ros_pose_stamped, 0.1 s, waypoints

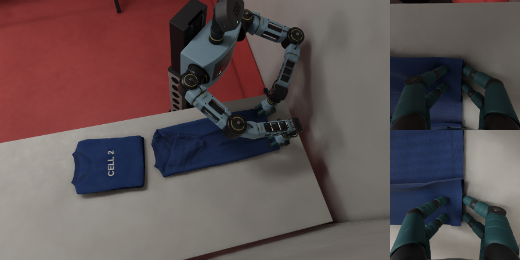R 556 -83 16, -5 -7 -100, 65 75 -8, 28, tips 19 -22 131, 19 22 131, -19 22 131, -19 -22 131. L 410 37 17, -5 -7 -100, 65 75 -9, 27, tips 18 21 131, 19 -22 131, -19 -22 131, -19 21 131. Base. Camera 417 -768 1362, -18 33 -93, 82 58 5
right_pose: {position: {x: 0.5564, y: -0.0829, z: 0.0163}, orientation: {x: -0.350, y: -0.936, z: 0.039, w: 0.012}}
right_gripper: {position: 0.0277}
right_thumb: {thumb_x: 0.0185, thumb_y: -0.0219, thumb_z: 0.1310}
right_index: {index_x: 0.0186, index_y: 0.0220, index_z: 0.1305}
right_middle: {middle_x: -0.0186, middle_y: 0.0223, middle_z: 0.1307}
right_ring: {ring_x: -0.0186, ring_y: -0.0218, ring_z: 0.1306}
left_pose: {position: {x: 0.4098, y: 0.0367, z: 0.0167}, orientation: {x: -0.349, y: -0.936, z: 0.041, w: 0.014}}
left_gripper: {position: 0.0267}
left_thumb: {thumb_x: 0.0185, thumb_y: 0.0212, thumb_z: 0.1310}
left_index: {index_x: 0.0186, index_y: -0.0216, index_z: 0.1310}
left_middle: {middle_x: -0.0186, middle_y: -0.0215, middle_z: 0.1310}
left_ring: {ring_x: -0.0186, ring_y: 0.0209, ring_z: 0.1311}
base: {forward: 0.0000, left: 0.0000, turn_left: 0.000}

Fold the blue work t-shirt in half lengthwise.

right_pose: {position: {x: 0.5547, y: -0.0853, z: 0.0146}, orientation: {x: -0.350, y: -0.936, z: 0.041, w: 0.015}}
right_gripper: {position: 0.0185}
right_thumb: {thumb_x: 0.0185, thumb_y: -0.0170, thumb_z: 0.1310}
right_index: {index_x: 0.0186, index_y: 0.0187, index_z: 0.1305}
right_middle: {middle_x: -0.0186, middle_y: 0.0184, middle_z: 0.1307}
right_ring: {ring_x: -0.0186, ring_y: -0.0179, ring_z: 0.1306}
left_pose: {position: {x: 0.4084, y: 0.0349, z: 0.0152}, orientation: {x: -0.349, y: -0.936, z: 0.043, w: 0.014}}
left_gripper: {position: 0.0154}
left_thumb: {thumb_x: 0.0185, thumb_y: 0.0152, thumb_z: 0.1310}
left_index: {index_x: 0.0186, index_y: -0.0157, index_z: 0.1311}
left_middle: {middle_x: -0.0186, middle_y: -0.0156, middle_z: 0.1310}
left_ring: {ring_x: -0.0186, ring_y: 0.0149, ring_z: 0.1311}
base: {forward: 0.0001, left: -0.0001, turn_left: -0.001}
